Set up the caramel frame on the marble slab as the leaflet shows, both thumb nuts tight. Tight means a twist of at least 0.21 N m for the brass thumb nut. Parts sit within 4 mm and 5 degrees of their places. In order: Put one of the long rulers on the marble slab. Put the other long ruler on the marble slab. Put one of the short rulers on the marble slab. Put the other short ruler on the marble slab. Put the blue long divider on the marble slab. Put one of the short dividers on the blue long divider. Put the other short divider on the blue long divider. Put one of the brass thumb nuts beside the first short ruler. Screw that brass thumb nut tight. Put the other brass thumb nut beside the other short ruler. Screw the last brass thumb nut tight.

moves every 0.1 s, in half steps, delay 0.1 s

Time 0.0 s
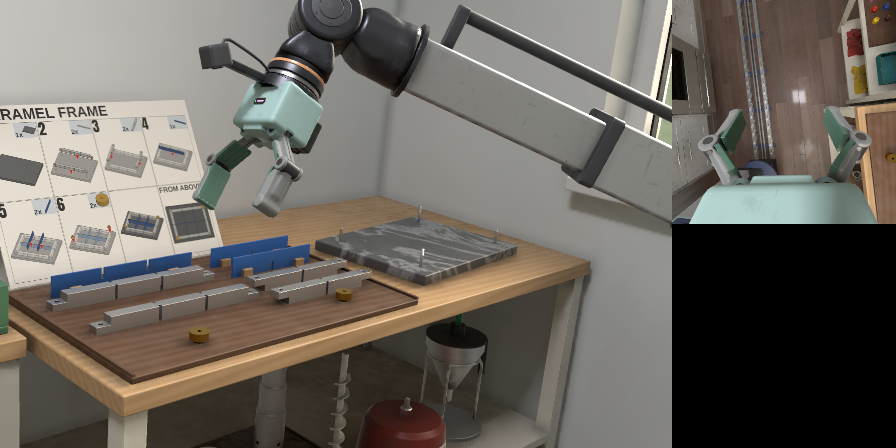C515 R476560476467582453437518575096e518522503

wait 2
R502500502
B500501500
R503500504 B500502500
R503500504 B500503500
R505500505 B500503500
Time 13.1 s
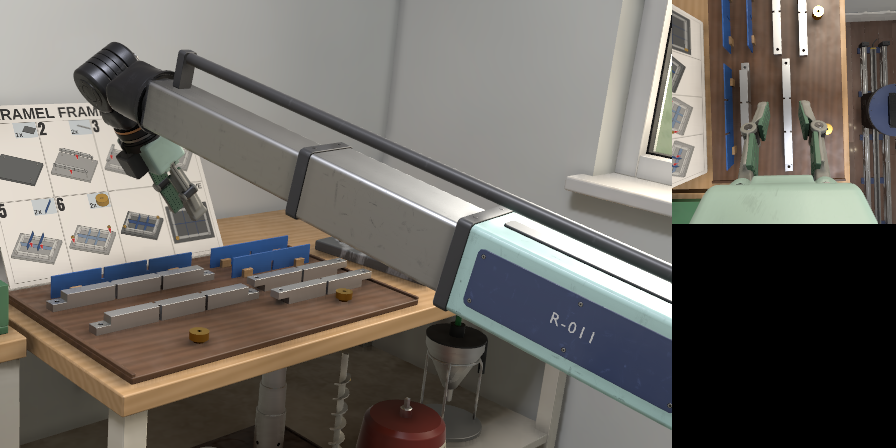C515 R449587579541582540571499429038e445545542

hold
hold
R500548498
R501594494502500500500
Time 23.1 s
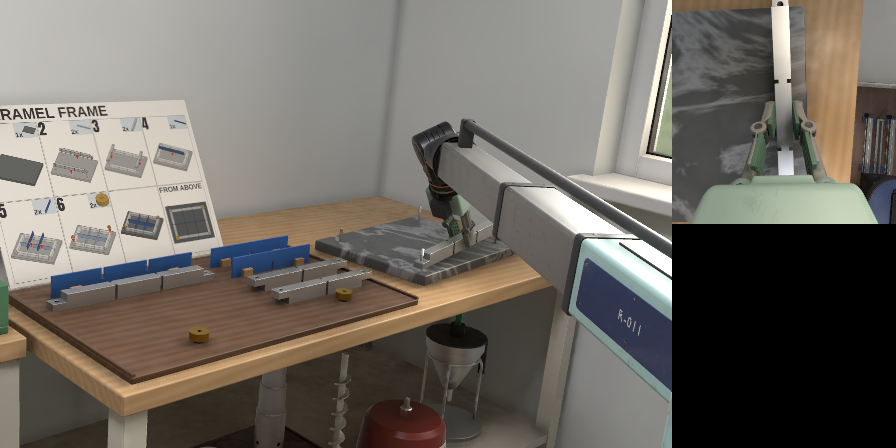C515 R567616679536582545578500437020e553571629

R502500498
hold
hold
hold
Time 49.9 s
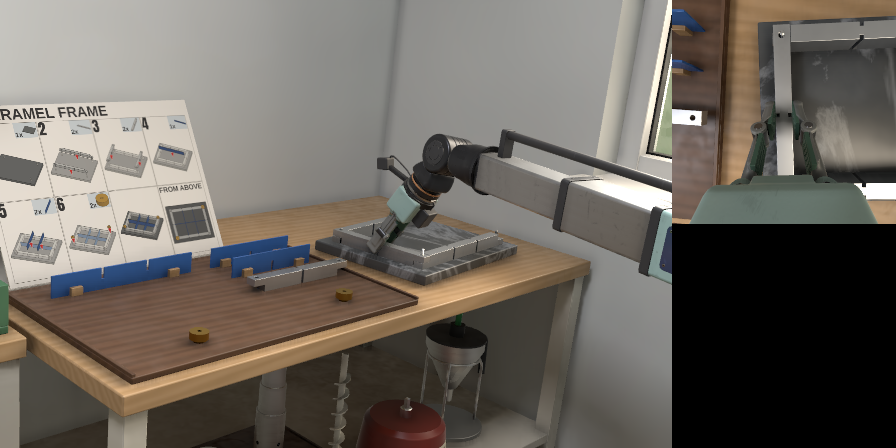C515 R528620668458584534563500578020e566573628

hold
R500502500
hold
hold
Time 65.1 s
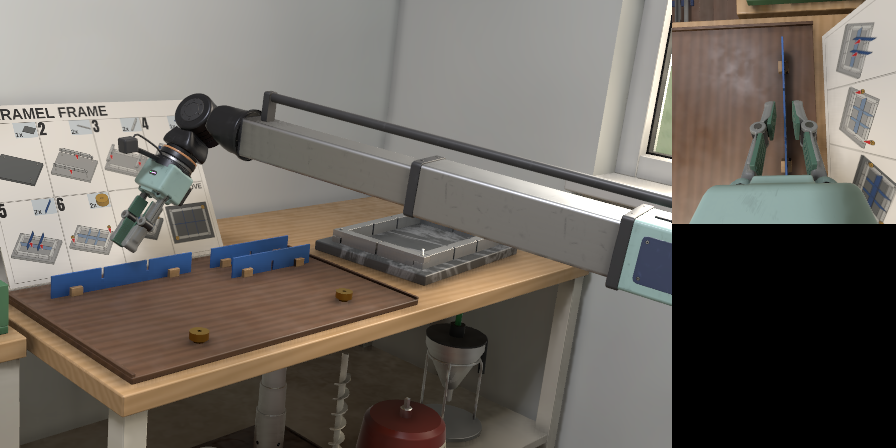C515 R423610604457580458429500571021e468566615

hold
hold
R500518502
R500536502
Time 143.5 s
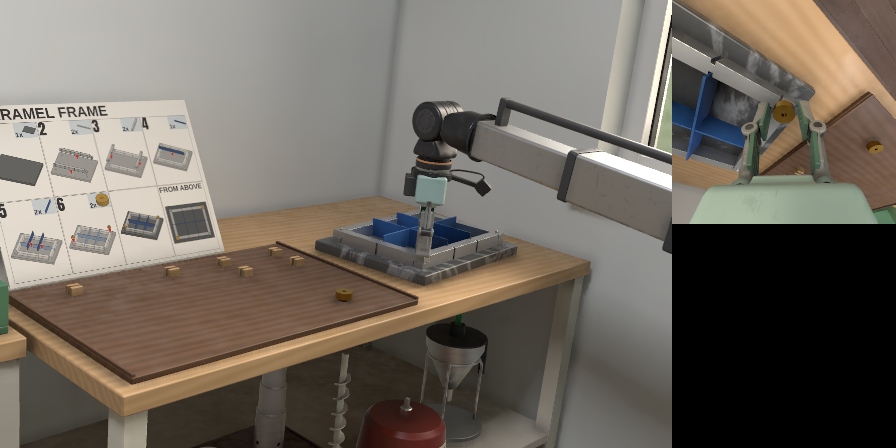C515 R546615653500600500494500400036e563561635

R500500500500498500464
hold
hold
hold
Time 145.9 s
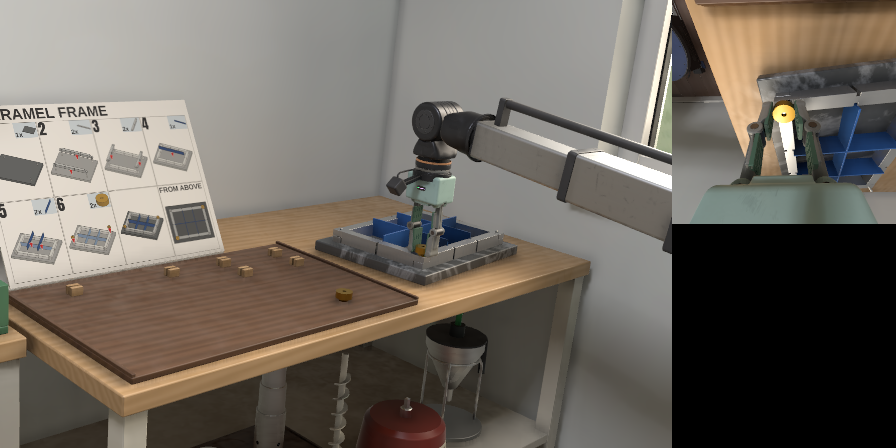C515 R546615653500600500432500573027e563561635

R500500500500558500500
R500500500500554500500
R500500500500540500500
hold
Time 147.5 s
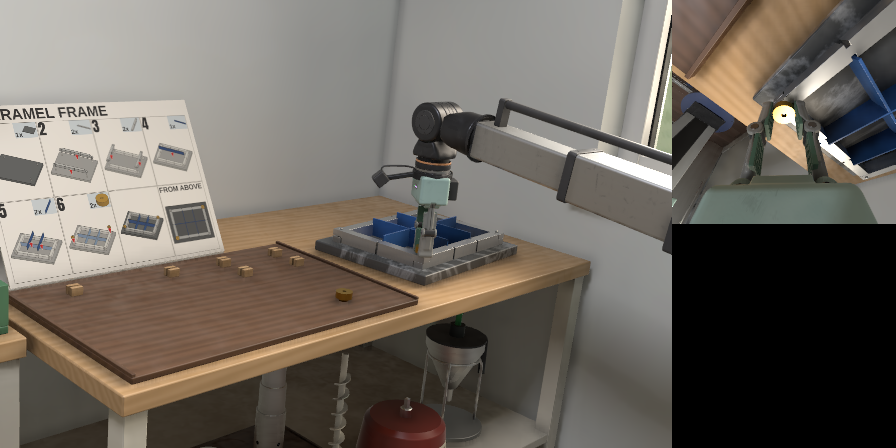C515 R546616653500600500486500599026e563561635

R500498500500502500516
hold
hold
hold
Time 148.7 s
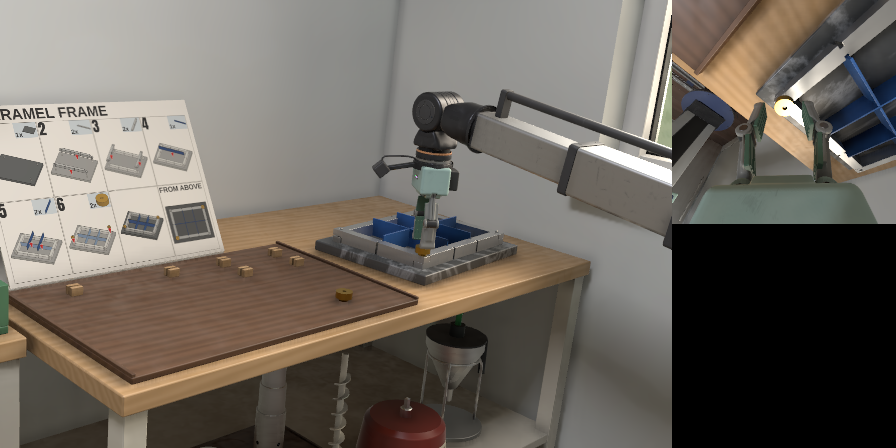C515 R546609652500600500483500599046e563557634

R454478444500398500500
R453488440500390500500
R451492438498388500500
R451494438498386500500
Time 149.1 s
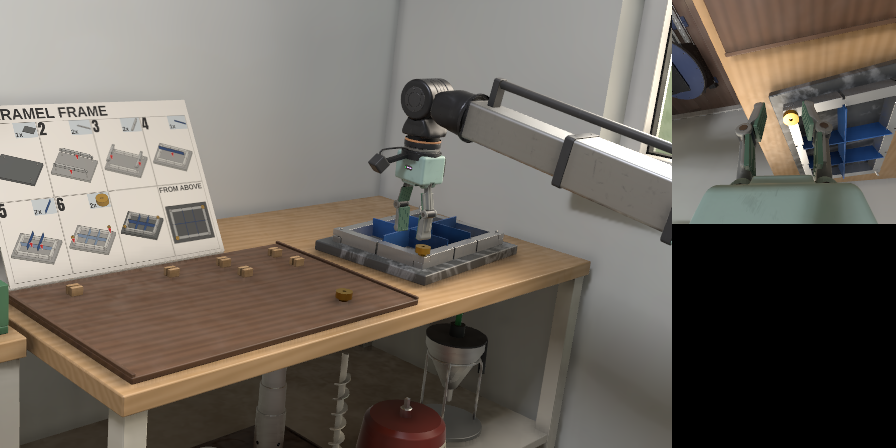C515 R538605642500600500428500569046e556552625

R449494437498386500500
R449496437500386500500
R449498437500386500500
R449500437498386500500
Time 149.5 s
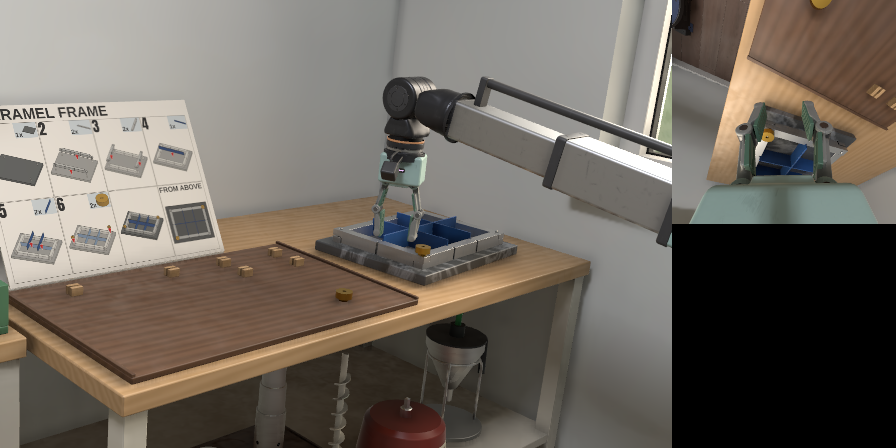C515 R529604632500600500401500511046e548551616

R449502437498386500500
R449504437498386500500
R451508438498386500500
R451510438498386500500
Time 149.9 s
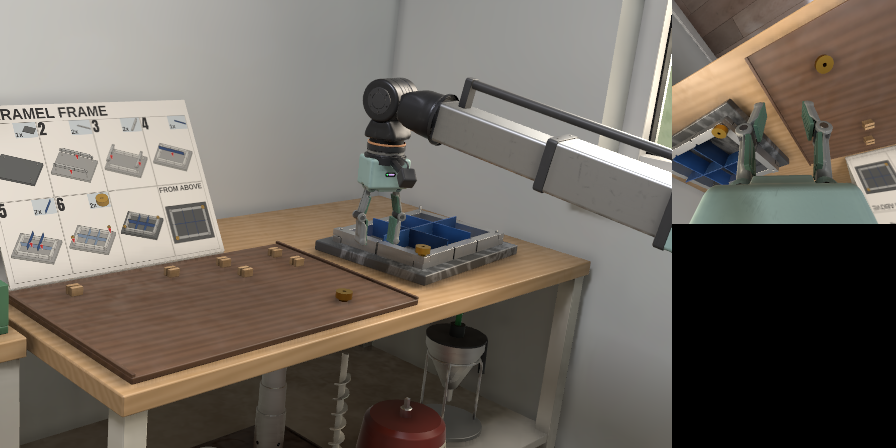C515 R521605621501600500415501448046e541552607

R451514438498386500500
R451522440498390500500
R460542451500410500500
R470558464500434500500
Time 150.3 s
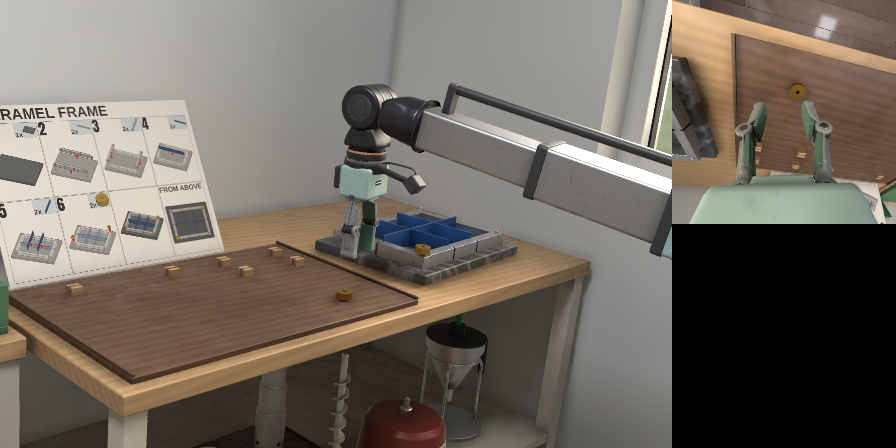C515 R514607612501600500456500410046e535553600

R484550480500462500500
hold
hold
hold
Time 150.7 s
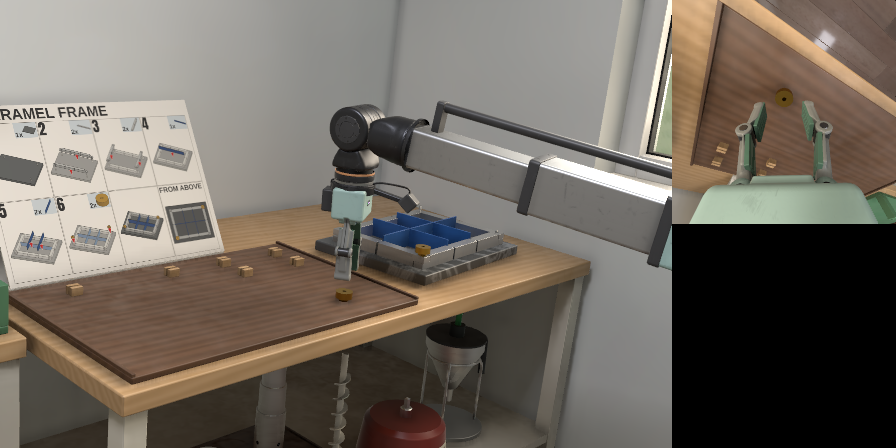C515 R511615609502600500477500403046e532560596

hold
hold
hold
hold
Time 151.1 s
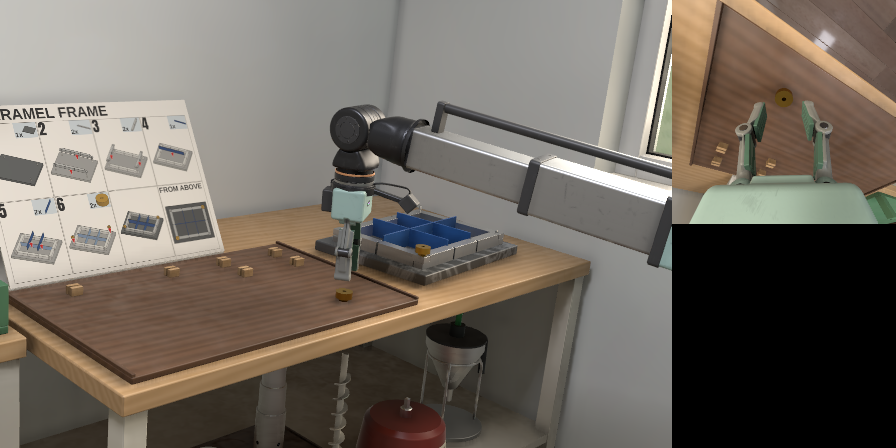C515 R511615609502600500477500403046e532560596

R500522500
R500544500
R500556500
R500552500
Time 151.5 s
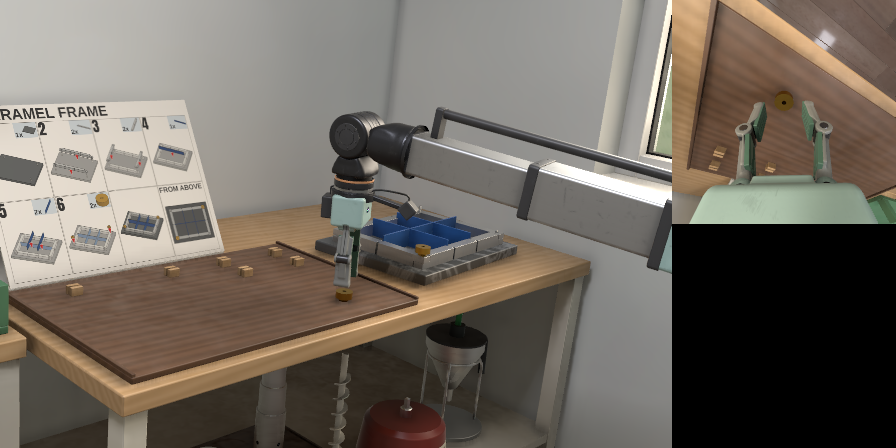C515 R511620609502600500477500403046e532565596

R500534500
hold
hold
R500502500500500500460
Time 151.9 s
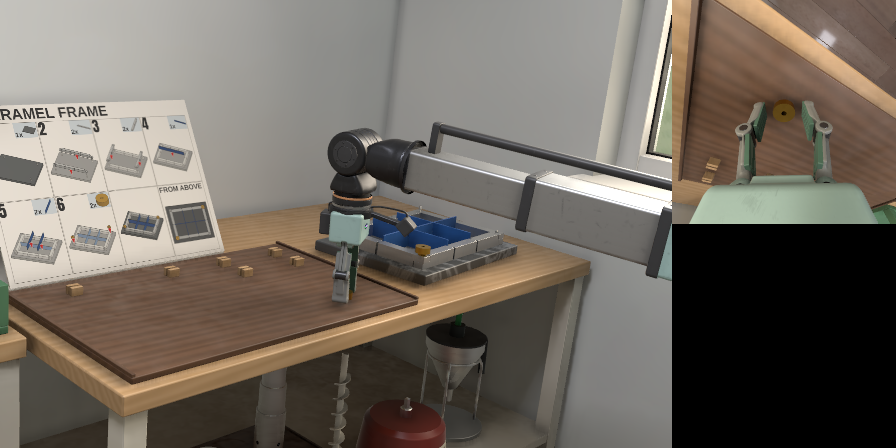C515 R511624609502600500477500403046e532569596

R500500500498500500460
R500500500498500500460
hold
R500500500500500500467
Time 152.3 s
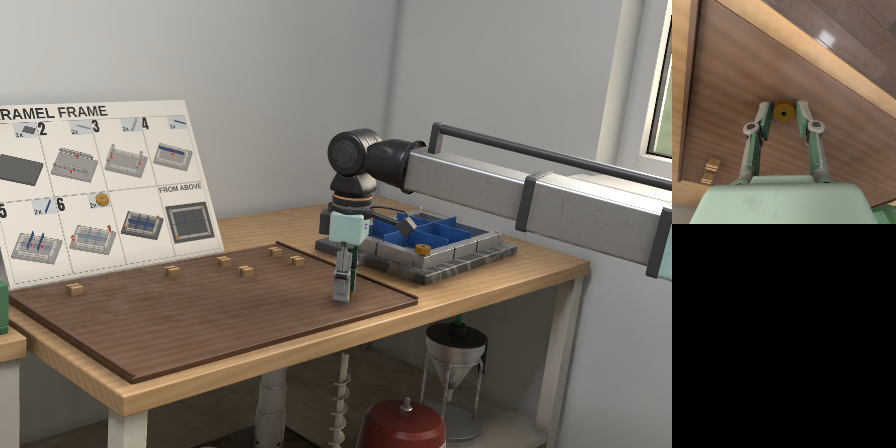C515 R511624609502600499477500403027e532569596

hold
hold
hold
hold
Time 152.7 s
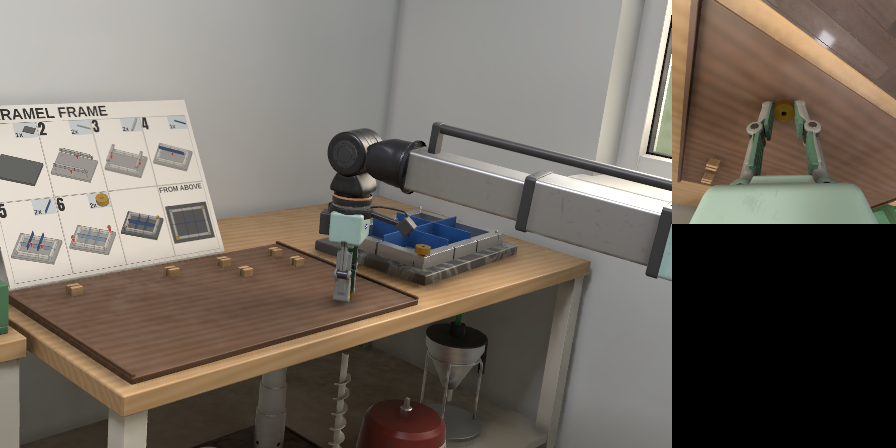C515 R511624609502600499477500403027e532569596

hold
R500464500
R502428502
R505400513503494504500
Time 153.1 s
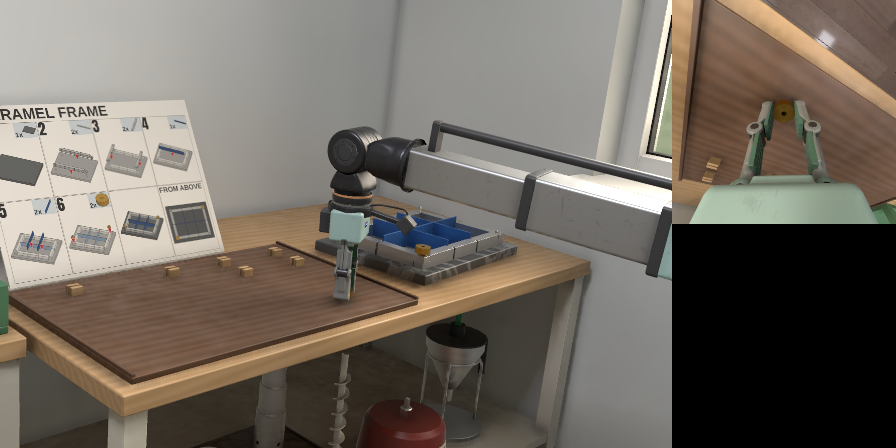C515 R511620609502600499477500403027e532565596

R510398533509486509500
R521420573520468515500
R533442609532452520500
R542462636542440523500
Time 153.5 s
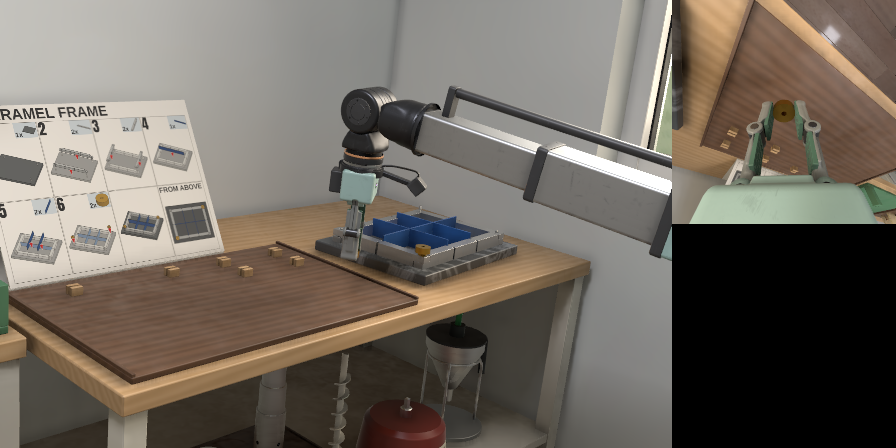C515 R514605618494599508492508401027e538553600

R545474646547434524500
R546480651552434520500
R548482653555436515500
R548486653551438508500
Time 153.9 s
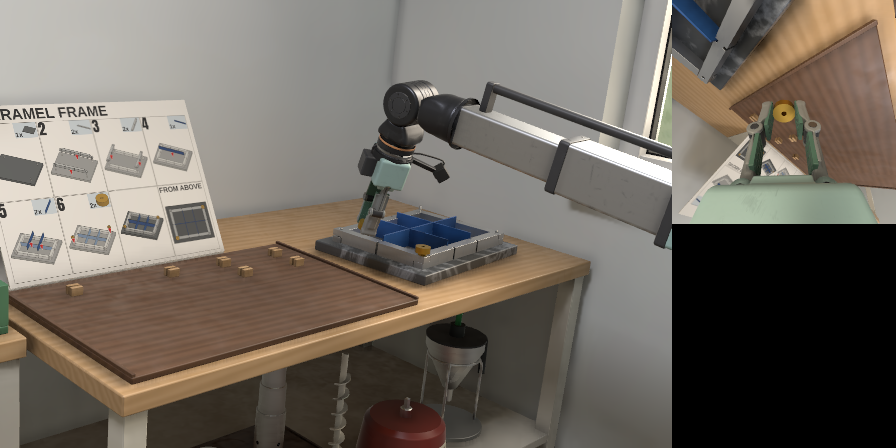C515 R521601643475593528525535410027e554553611

R548488653548438500500
R548492651541440491500
R548496651536440484500
R550498651529442477500
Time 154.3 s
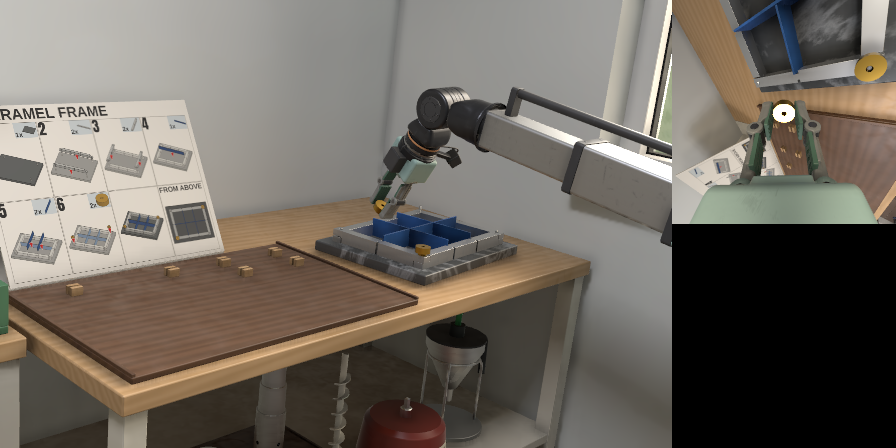C515 R528600665466585539551552431027e564555623

R551502649522442470500
R551504649512442463500
R551508647503440458500
R551512647493438455500
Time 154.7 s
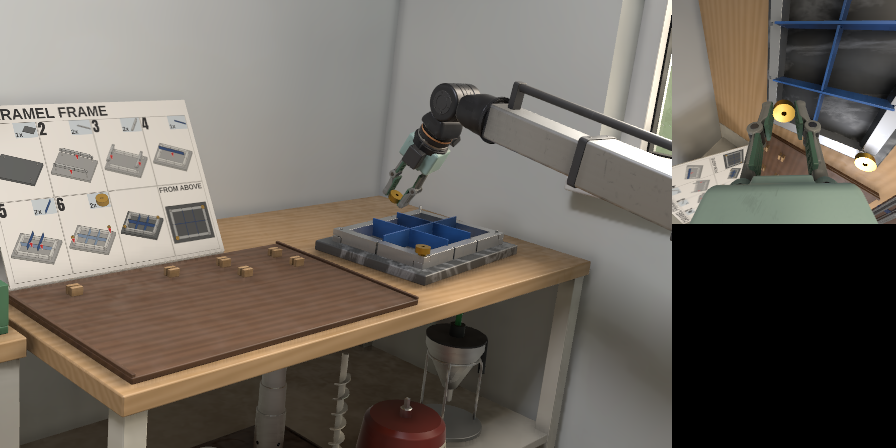C515 R537600693469588536581545463027e570554653

R551514645486438452500
R553514645480436451500
R553514645476434451500
R553516643471432454500
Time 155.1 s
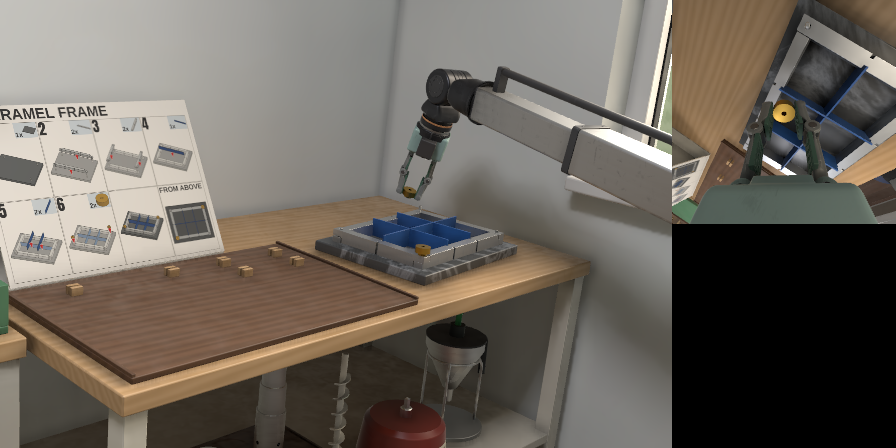C515 R546603717484597518598517493027e568551686

R550514637471436460500
R535510597477454473500
R520504553
hold
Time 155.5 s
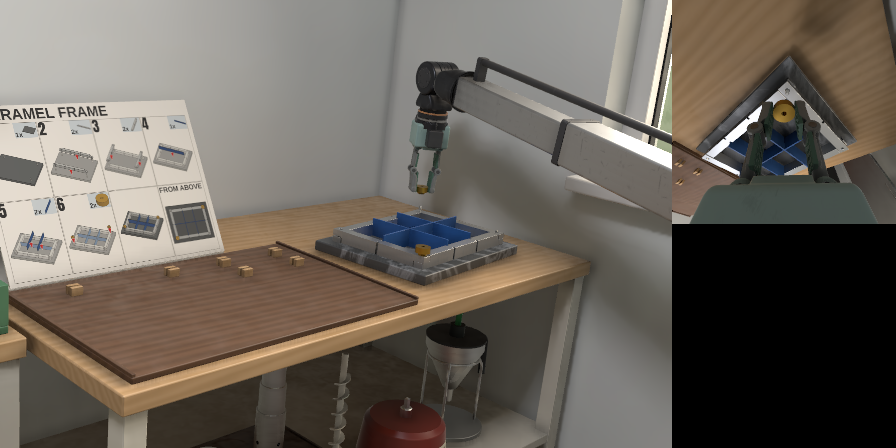C515 R552605735499600502598500521027e565551712

hold
hold
hold
R500500500
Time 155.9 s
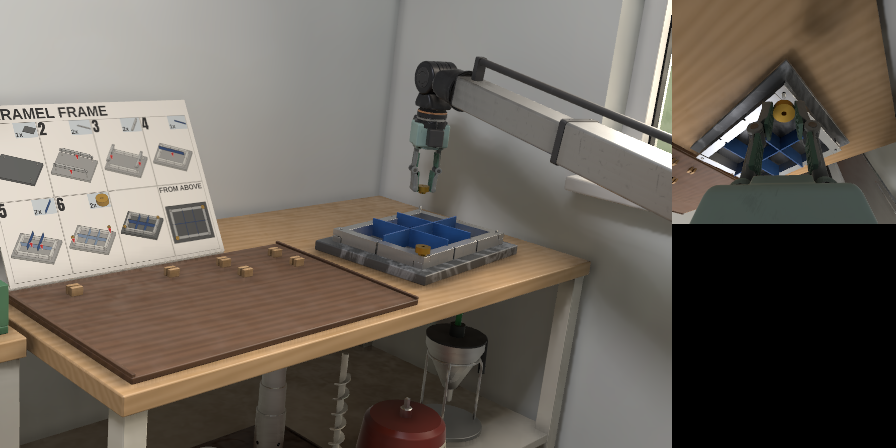C515 R552605735500600502598500522027e565551713

hold
hold
R500502500
R500508500
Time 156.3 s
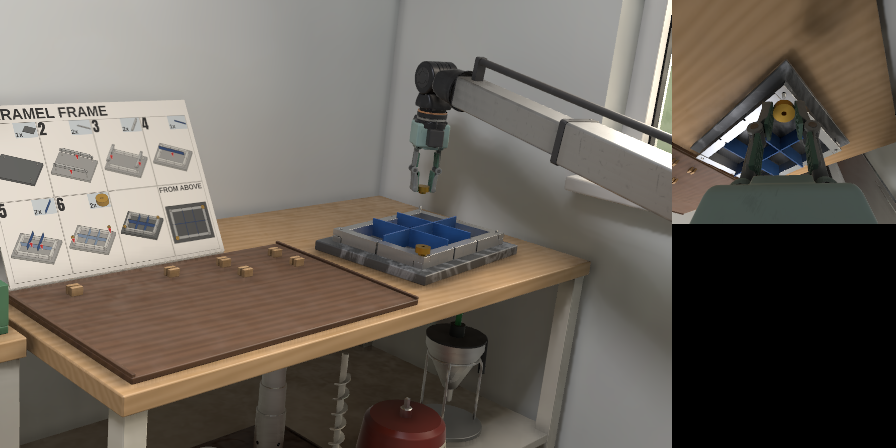C515 R552605735500600502598500522027e565551713

R500512500
R500514500
R500514500
R500514500
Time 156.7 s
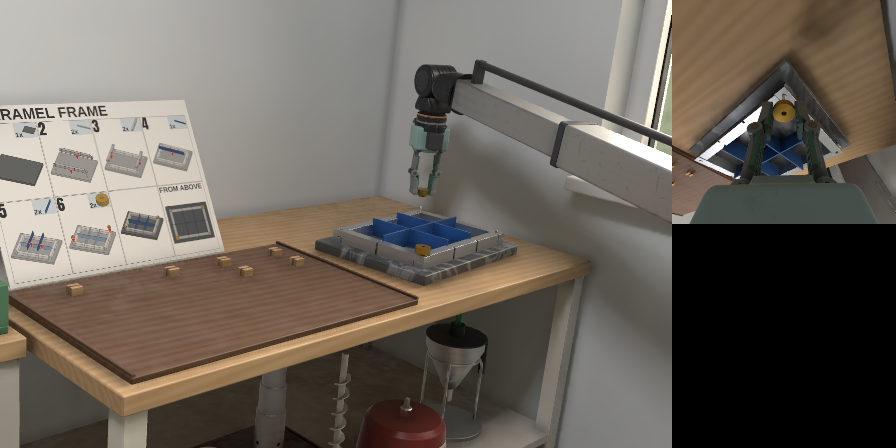C515 R552607735500600502598500522027e565553713

R500514500
R500514500
R500514500
R500514500
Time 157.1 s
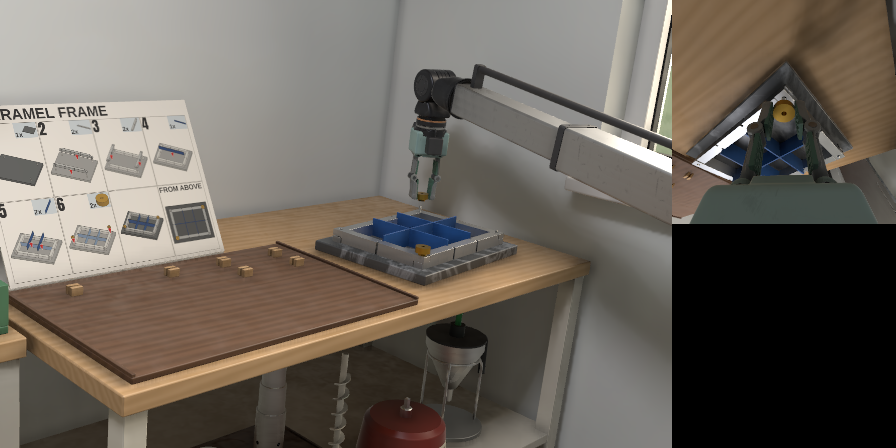C515 R552609735500600502598500522027e565555713

R500514500
R500514500
R500516500
R500516500
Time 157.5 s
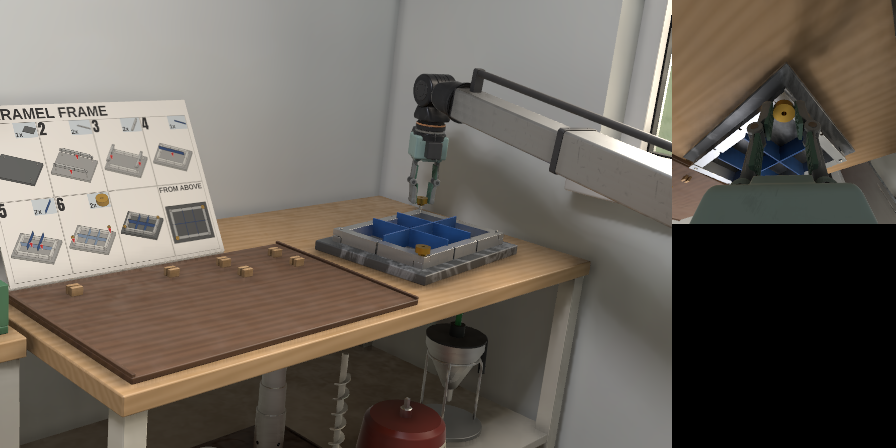C515 R552612735500600502598500522027e565557713

R500516500
R500512500
R500508500
R500504500
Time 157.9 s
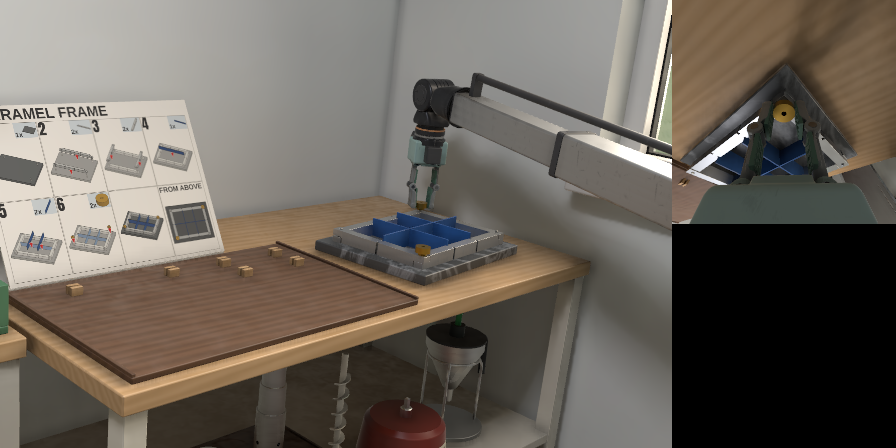C515 R552614735500600502598500522027e565559713

hold
hold
R500504500500544500500
R500504500500590500500
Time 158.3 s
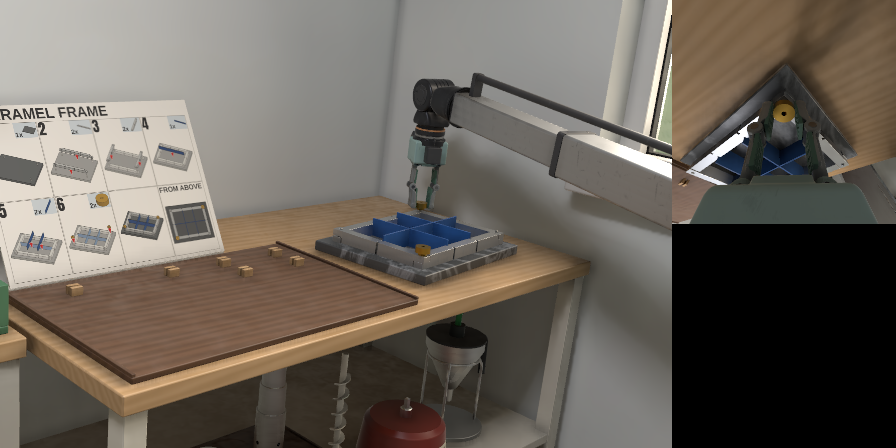C515 R552614735500600502598500521026e565559713

R500504500500626502500
R500504500500640502500
R500504500500644504500
R500504500500644504500
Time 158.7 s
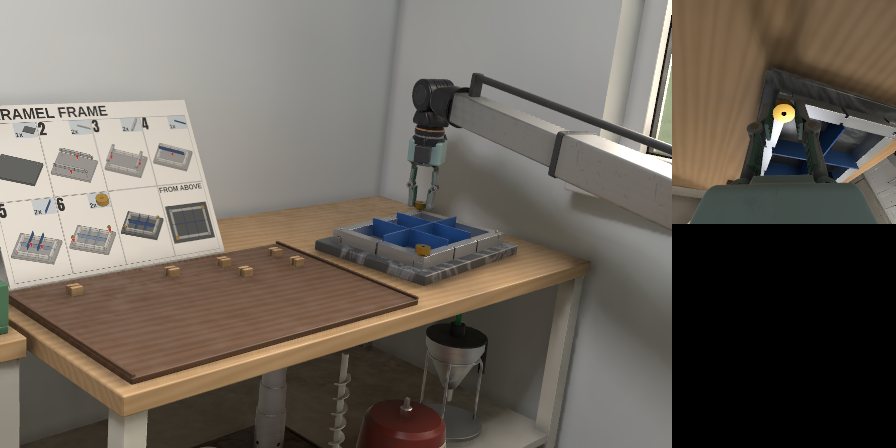C515 R552614735500600502584501446026e565559713

R500504500500644504500
R500504500500644502500
R500504500500644502500
R500504500500644502500
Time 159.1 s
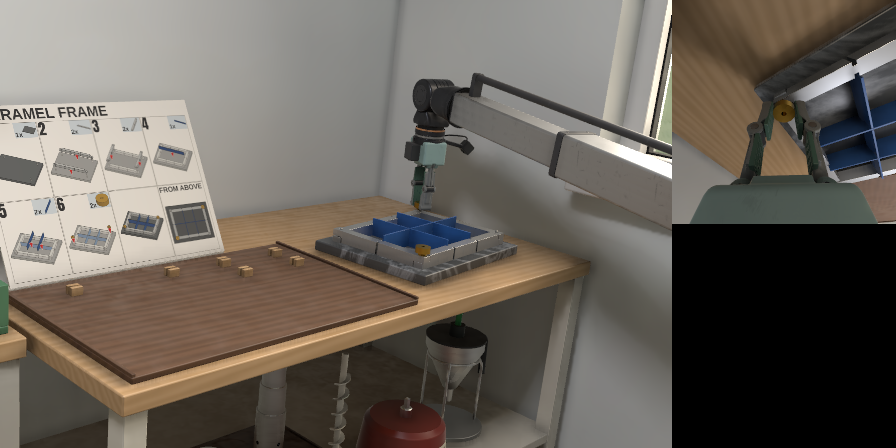C515 R552614735500600502519501402026e565559713

R500504500500644504500
R500504500500644504500
R500504500500644504500
R500504500500644502500
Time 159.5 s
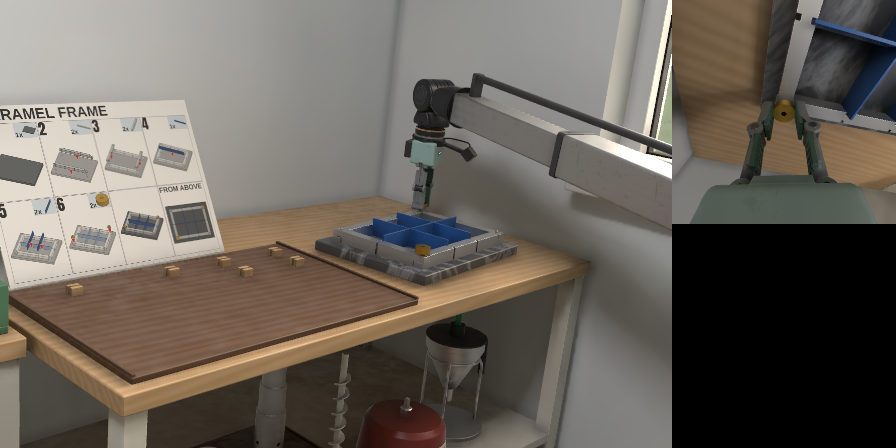C515 R552614735499600502450501414026e565559713

R500504500500644502500
R500504500500644502500
R500504500500646504500
R500504502500646504500
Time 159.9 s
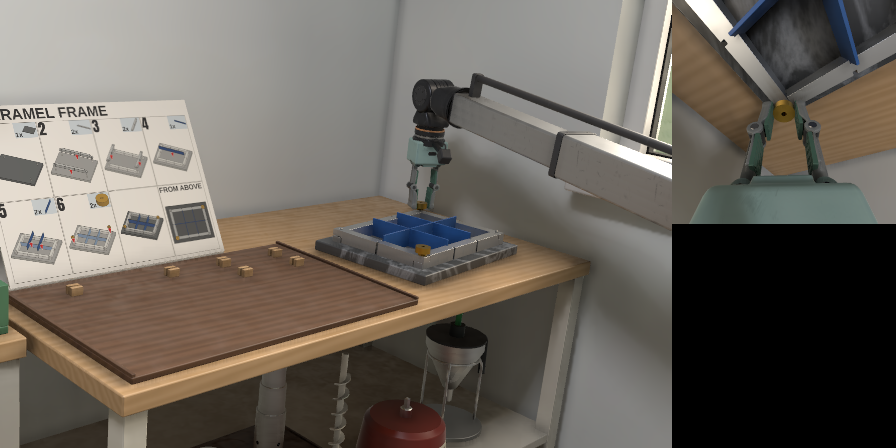C515 R552614735500600502403501477026e565559712

R500504502500644504500
R500504502500644504500
R500504500500644504500
R500504500500644504500
